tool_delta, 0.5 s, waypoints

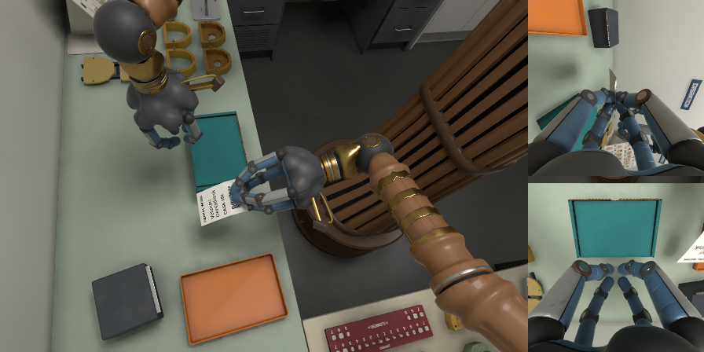R -116 612 363, 14 99 3, -54 10 -84, 18, tips 0 -19 179, 19 0 179, 0 19 179, -19 -1 178. L 22 604 217, -91 34 -22, -7 -67 -74, 0, tips 0 9 177, 10 -1 178, 1 -10 178, -10 -1 178. Base. Camera 1624, 11 91 40, 99 -12 0

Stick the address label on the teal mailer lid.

R500501500500500500501t500500500i500500500m500500500r500500500 L448418472496504497500t500486491i478500485m499523485r522501485 B500500500
